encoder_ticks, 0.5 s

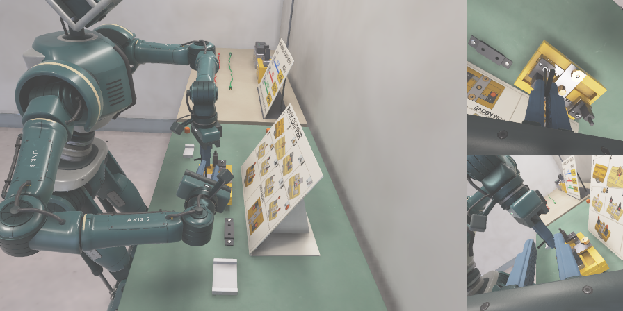R joints 15 71 -24 97 -19 73 -74, 400 -261 234, 6 100 -3, 93 -6 -37, 24. L joints 93 -8 -92 81 -88 89 -67, 383 -130 171, 2 2 -100, -40 92 1, 4. Torso joints 421. Base. Camera 435 -957 705, 3 85 -53, 100 -1 5
2213,2861,1777,3146,1834,2878,1207,24,3102,1955,1000,2970,1043,3060,1281,4,421,0,0,2048

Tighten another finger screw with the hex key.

2214,2861,1777,3146,1834,2878,1207,24,3097,1955,1003,2967,1041,3064,618,0,421,0,0,2048
